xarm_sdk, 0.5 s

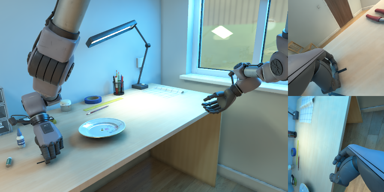R 479 -196 98, -2 99 -17, 53 -13 -84, 27, tips 15 26 124, 22 68 126, 5 68 125, -13 68 122, -33 69 110. L 232 492 -2, 0 0 -100, 80 61 0, 0, tips 15 -34 109, 22 -55 110, 5 -43 74, -11 -40 66, -27 -38 59. Base. Camera -456 217 430, 95 -11 -29, -12 -99 -2
right.set_servo_cartesian([479.4, -195.9, 97.7, -101.5, -31.5, 7.0])
right.set_gripper_position(240)
right.move_thumb(14.9, 25.8, 123.9)
right.move_index(22.3, 68.0, 125.7)
right.move_middle(5.0, 67.7, 125.0)
right.move_ring(-12.7, 68.2, 121.5)
right.move_little(-32.7, 69.0, 109.6)
left.set_servo_cartesian([232.4, 492.0, -1.8, 180.0, -0.2, 127.3])
left.set_gripper_position(0)
left.move_thumb(15.3, -34.3, 108.8)
left.move_index(21.6, -55.1, 110.3)
left.move_middle(5.0, -43.1, 73.8)
left.move_ring(-11.3, -40.4, 65.7)
left.move_little(-27.1, -37.6, 59.1)
base.move(0.0, 0.0, 0.0)

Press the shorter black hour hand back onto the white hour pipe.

right.set_servo_cartesian([479.6, -196.0, 98.2, -101.5, -31.6, 7.0])
right.set_gripper_position(242)
right.move_thumb(15.1, 26.6, 124.0)
right.move_index(22.7, 68.1, 125.7)
right.move_ring(-12.8, 68.7, 121.5)
right.move_little(-32.1, 68.5, 109.6)
left.set_servo_cartesian([232.3, 491.8, -2.4, 180.0, -0.1, 127.3])
left.set_gripper_position(3)
left.move_thumb(16.3, -39.1, 106.2)
left.move_index(21.6, -50.1, 107.6)
left.move_middle(5.0, -43.1, 68.5)
left.move_ring(-11.4, -40.5, 60.5)
left.move_little(-27.1, -37.7, 55.7)
